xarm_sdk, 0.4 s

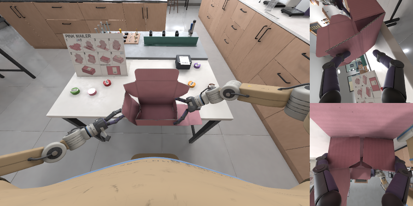R 400 -111 48, 1 75 -66, -100 1 0, 126, tips 0 -83 140, 0 83 140. L 361 181 85, 65 -74 -17, 4 26 -96, 57, tips 0 37 146, 0 -36 147. Base. Head 0 56. Camera 88 1 595, 56 0 -83, 0 -100 0
right.set_servo_cartesian([400.4, -110.9, 47.8, -180.0, 48.4, -90.6])
right.set_gripper_position(850)
right.move_thumb(0.0, -83.2, 139.8)
right.move_index(0.0, 82.6, 139.5)
left.set_servo_cartesian([361.1, 180.8, 85.1, -100.0, 11.5, -140.5])
left.set_gripper_position(381)
left.move_thumb(0.0, 37.3, 146.0)
left.move_index(0.0, -35.8, 146.9)
base.move(0.0, 0.0, 0.0)
head.move(0.1, 55.9)

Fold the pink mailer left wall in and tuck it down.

right.set_servo_cartesian([399.2, -111.2, 39.6, -180.3, 48.2, -90.9])
right.move_thumb(0.0, -64.4, 147.4)
right.move_index(0.0, 50.3, 149.6)
left.set_servo_cartesian([364.6, 124.7, 99.8, -103.8, 1.5, -140.4])
left.set_gripper_position(395)
left.move_thumb(0.0, 37.4, 146.0)
left.move_index(0.0, -37.8, 147.0)
